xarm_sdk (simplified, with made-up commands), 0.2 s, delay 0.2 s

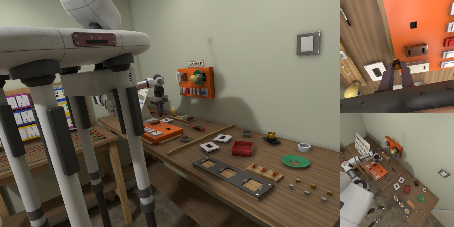R 692 152 110, 6 14 -99, -94 34 -1, 17. Base. Camera -395 -673 465, 80 54 -26, 53 -84 -13
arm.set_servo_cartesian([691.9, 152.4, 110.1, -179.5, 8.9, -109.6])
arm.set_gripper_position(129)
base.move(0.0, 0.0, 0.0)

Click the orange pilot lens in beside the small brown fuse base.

arm.set_servo_cartesian([619.2, 110.9, 83.5, -179.6, 8.3, -112.3])
arm.set_gripper_position(0)
base.move(-0.1, 0.1, 0.0)
